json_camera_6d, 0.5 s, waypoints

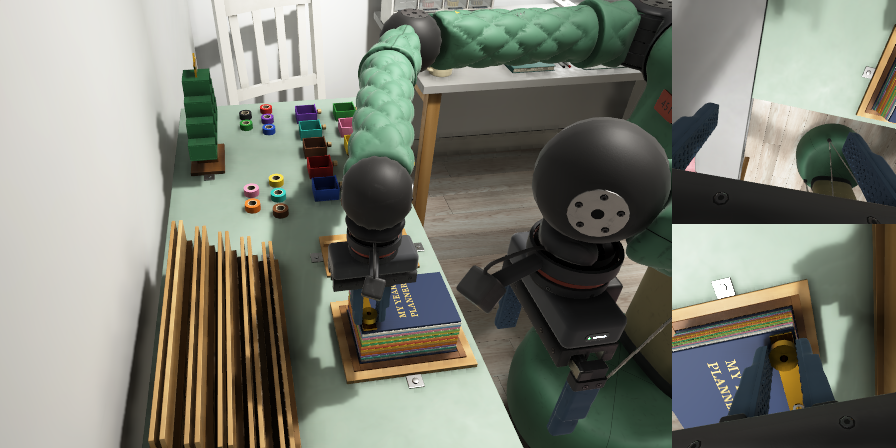R 47 126 794, -1 78 62, -98 10 -14, 22. L 184 132 524, 0 78 62, -16 -62 77, 110. Camera 684, 1 -78 -62
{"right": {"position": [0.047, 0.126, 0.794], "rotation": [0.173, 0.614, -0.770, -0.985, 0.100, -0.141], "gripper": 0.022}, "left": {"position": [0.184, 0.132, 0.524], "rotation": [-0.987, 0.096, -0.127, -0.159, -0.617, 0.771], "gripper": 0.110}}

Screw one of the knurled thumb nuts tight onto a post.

{"right": {"position": [0.047, 0.126, 0.793], "rotation": [0.699, 0.451, -0.555, -0.715, 0.431, -0.551], "gripper": 0.037}, "left": {"position": [0.184, 0.132, 0.524], "rotation": [-0.987, 0.096, -0.127, -0.159, -0.617, 0.771], "gripper": 0.110}}
